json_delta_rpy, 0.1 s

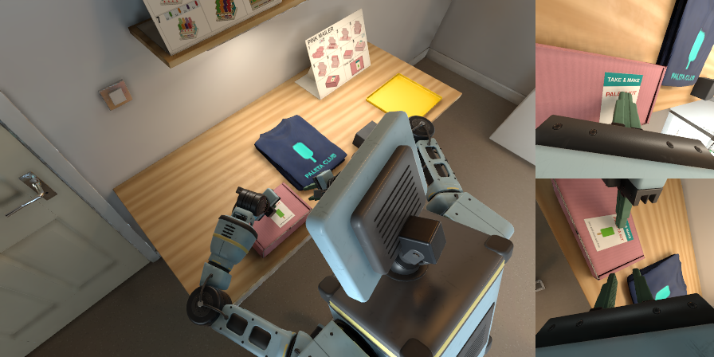R 457 -101 178, 56 19 -81, 83 -11 55, 28. L 533 8 104, 8 -50 -86, -5 -87 50, 0. Base. Camera 160 356 1090, 41 -35 -84, -66 -75 0

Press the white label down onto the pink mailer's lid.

{"right": {"position": {"x": 10.0, "y": -25.3, "z": 7.0}, "rotation": {"roll": 1.2, "pitch": 4.1, "yaw": -0.3}, "grip": 0.62}, "left": {"position": {"x": -2.3, "y": 0.0, "z": -5.5}}}
